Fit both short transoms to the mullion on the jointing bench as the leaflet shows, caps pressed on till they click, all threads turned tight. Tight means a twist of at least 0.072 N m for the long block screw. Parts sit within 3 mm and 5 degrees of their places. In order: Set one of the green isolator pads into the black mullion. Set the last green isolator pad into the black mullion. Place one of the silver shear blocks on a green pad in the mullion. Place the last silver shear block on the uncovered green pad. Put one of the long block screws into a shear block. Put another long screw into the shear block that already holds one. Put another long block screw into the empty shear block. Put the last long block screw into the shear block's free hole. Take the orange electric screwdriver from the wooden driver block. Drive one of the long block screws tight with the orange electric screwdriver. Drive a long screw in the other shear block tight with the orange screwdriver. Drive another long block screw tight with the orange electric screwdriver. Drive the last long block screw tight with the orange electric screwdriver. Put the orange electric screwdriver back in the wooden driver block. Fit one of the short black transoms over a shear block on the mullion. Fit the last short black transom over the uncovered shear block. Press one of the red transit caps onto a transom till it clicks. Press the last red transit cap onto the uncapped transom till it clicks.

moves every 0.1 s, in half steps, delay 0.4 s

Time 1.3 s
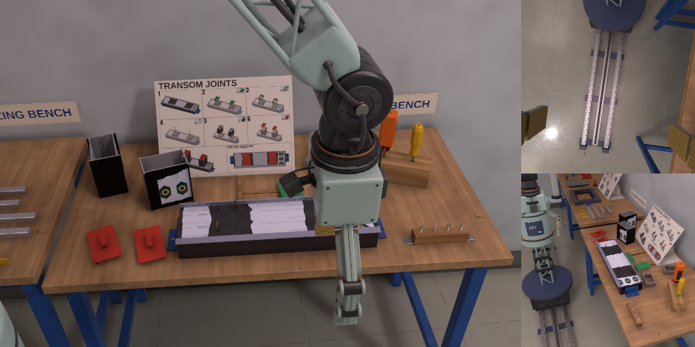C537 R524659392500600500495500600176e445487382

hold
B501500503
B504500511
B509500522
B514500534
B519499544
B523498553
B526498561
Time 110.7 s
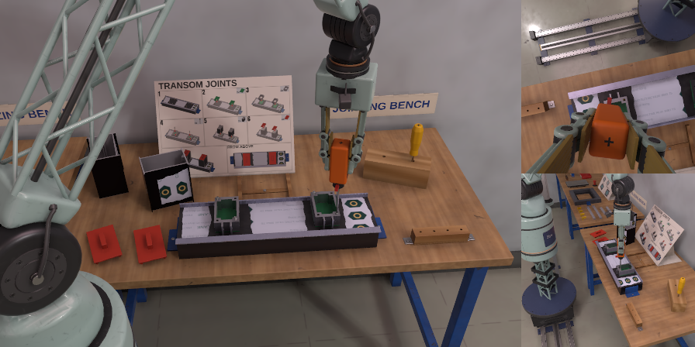C537 R542680498500600500405500530041e487502449

R393498494
R401498492
R401500494
R401500494
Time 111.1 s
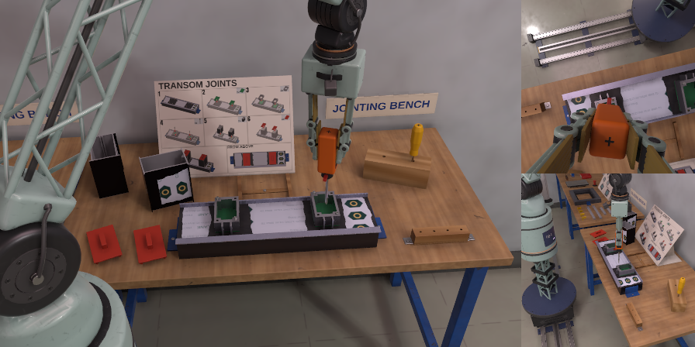C537 R531671497501600501405501532041e477494445

R401500494
R401504494
R401506494
R412512494
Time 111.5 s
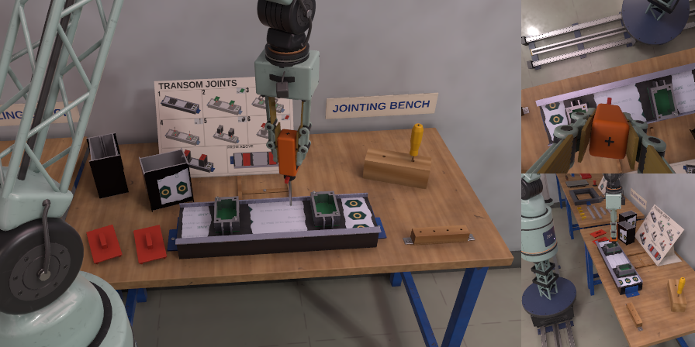C537 R508671496502600500405502532041e464489445

R427514496
R454518497
R479518499
R496512499
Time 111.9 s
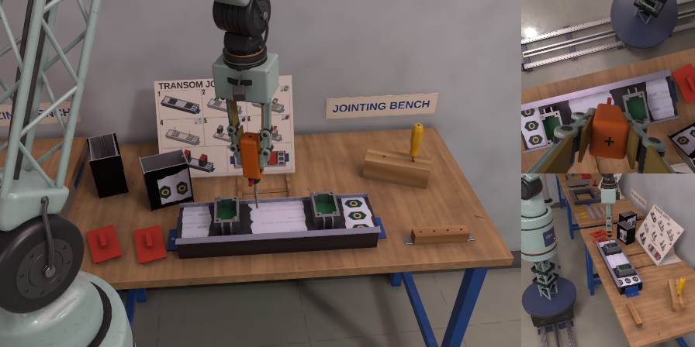C537 R485672494502600500405502532041e451484446

hold
hold
hold
R500504500
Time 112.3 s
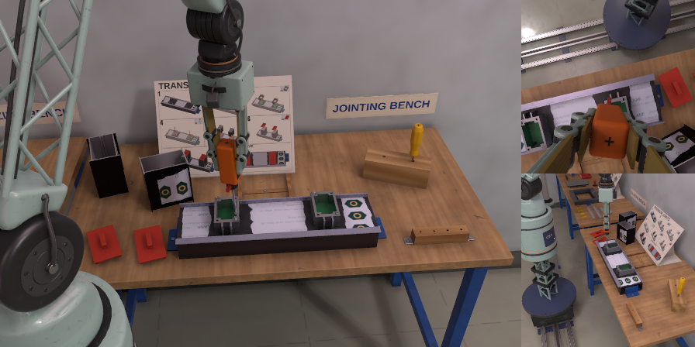C537 R476676494501600500405501532041e450486449

R500508502
R500510502
R500508500
R500508500
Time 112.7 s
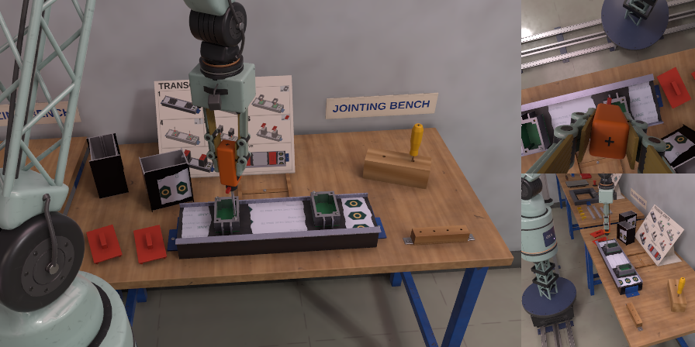C537 R476676494500600500405500532041e450486449

R498510499
R498512500
R500512500
R500514500
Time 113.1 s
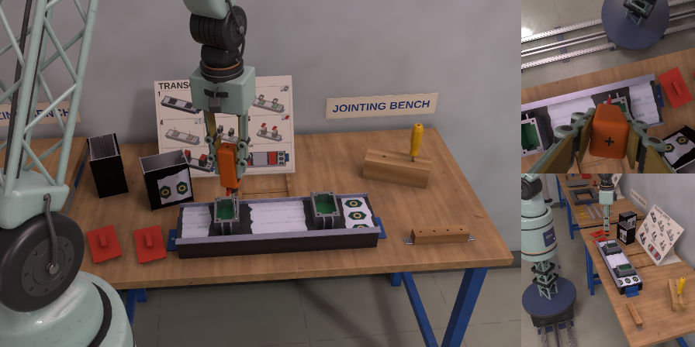C537 R477678494500600500405500532041e451487451

hold
hold
hold
hold
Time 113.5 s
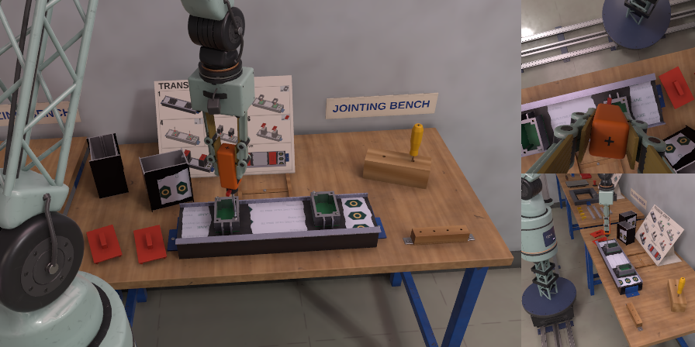C537 R476679494501600500405501532041e451487451

R500514500
hold
hold
hold
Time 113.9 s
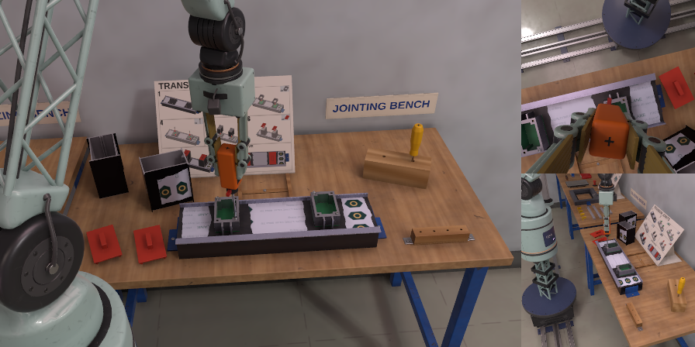C537 R476679494501600500405501532041e451487451

hold
R500512498
hold
R500512500
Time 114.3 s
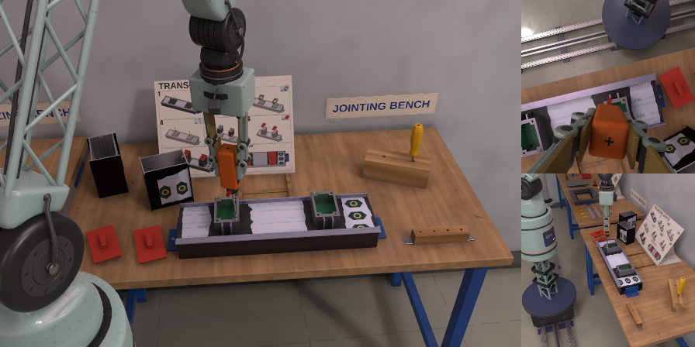C537 R476679494501600500405501532041e451487452

R500512500
hold
hold
hold
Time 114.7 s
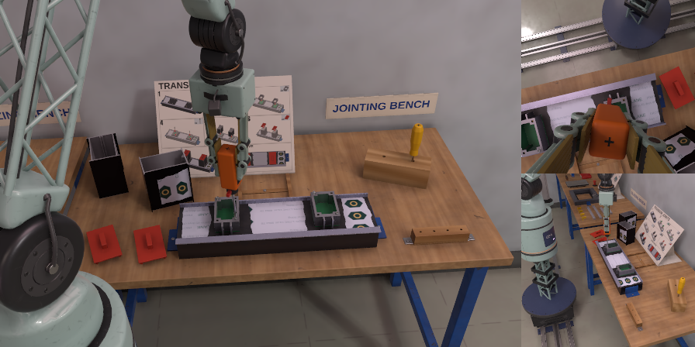C537 R476680494501600500405500532041e451488452

R498512500
hold
hold
hold
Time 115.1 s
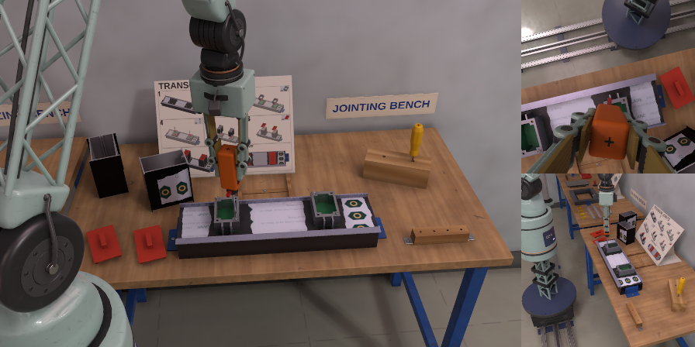C537 R476680494500600500405500532041e451488452

hold
hold
hold
hold
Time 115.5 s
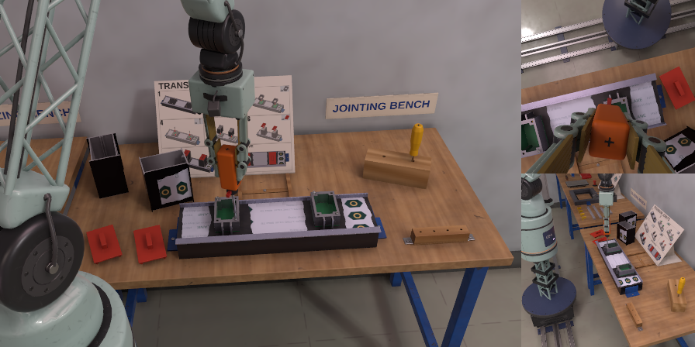C537 R476680494501600500405501532041e451488452

hold
hold
hold
hold
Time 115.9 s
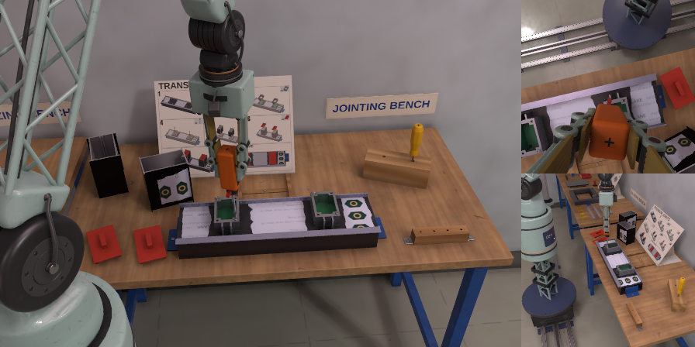C537 R476680494501600500405501531041e451488452

hold
hold
hold
hold
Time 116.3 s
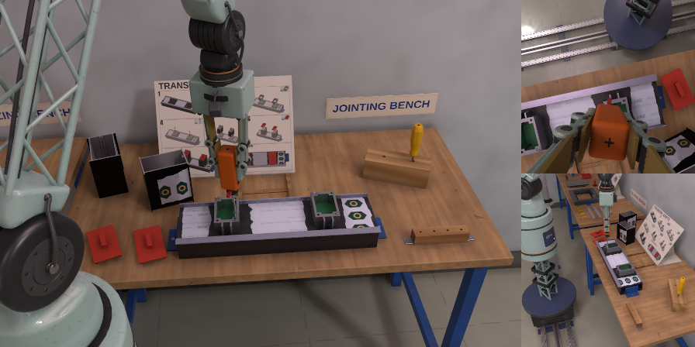C537 R476680494501600500405501530042e451488452

R500496500
R500480500
R500456500
R496434507
R469430547
R440454590
R441506598
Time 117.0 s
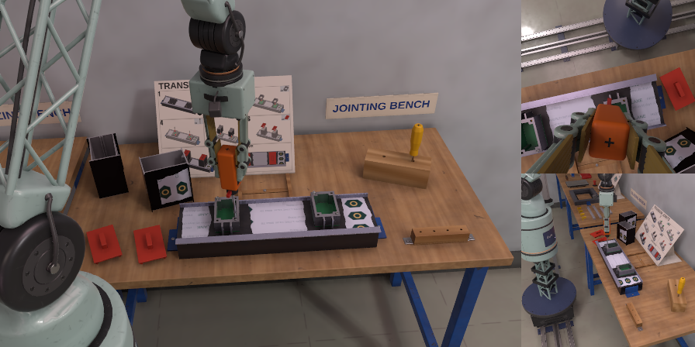C537 R476680494500600500405500530042e451488452

R453522574
R473520538
R488522518
R497514503
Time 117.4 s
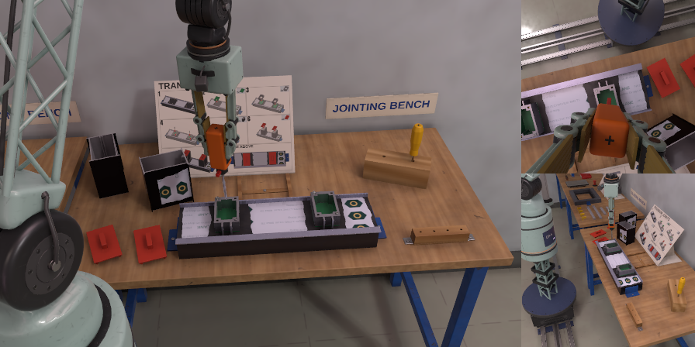C537 R468671507501600499405501532041e443484450

hold
hold
hold
R500504500
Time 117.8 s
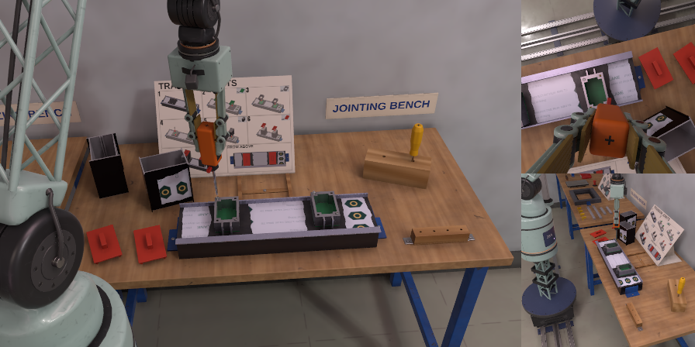C537 R463676514500600500405500532041e441489459

R501508498
R502510500
R500508500
R498508499
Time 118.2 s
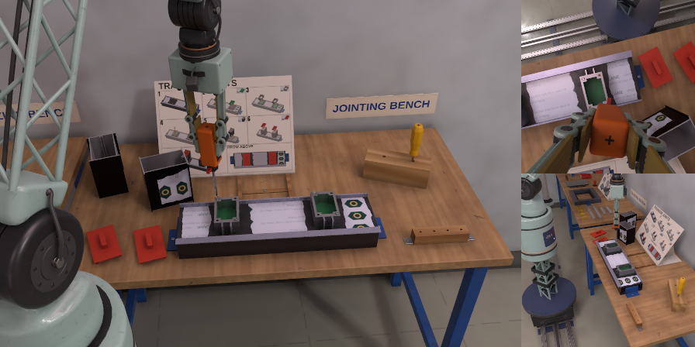C537 R463676514500600500405500532041e441489459

R500510498
R500514498
R500516500
hold
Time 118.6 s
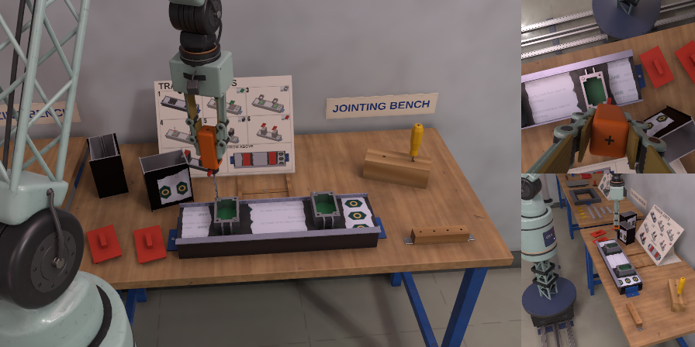C537 R463678514500600501405500532041e442490461

R500516498
hold
R500516498
hold
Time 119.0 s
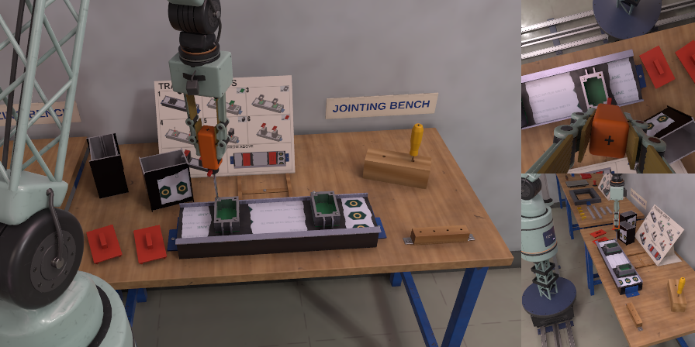C537 R464678514501600500405500532041e442490461

R498516499
R498516499
R500516498
hold
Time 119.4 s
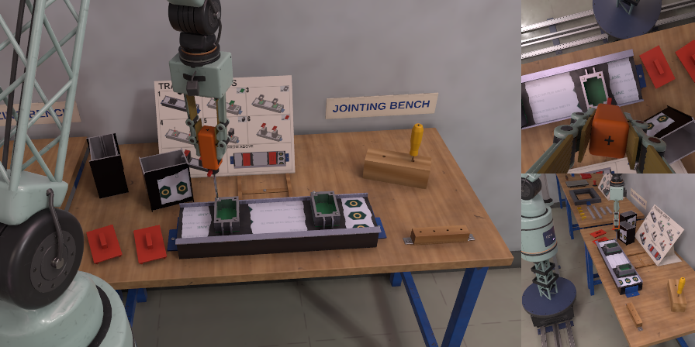C537 R464678514500600500405500532041e442490461

R500516498
hold
hold
hold
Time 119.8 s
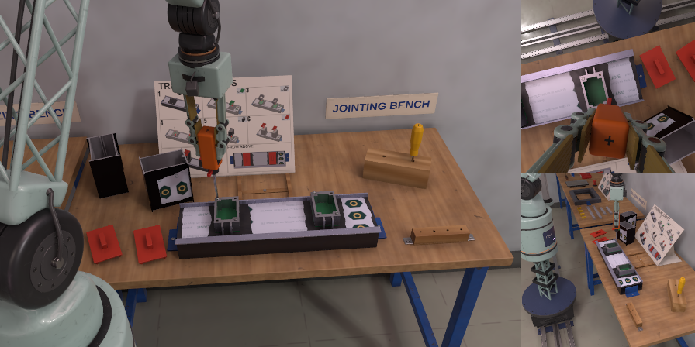C537 R463679514501600501405501532041e442490461

R500516498
hold
hold
hold
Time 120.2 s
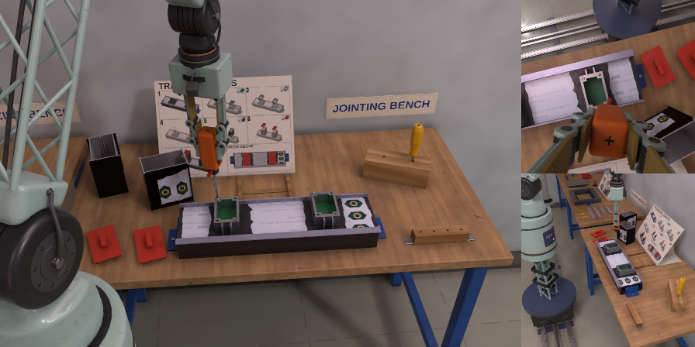C537 R463679514501600501405501532041e442490461

hold
R500514500
R500514500
hold
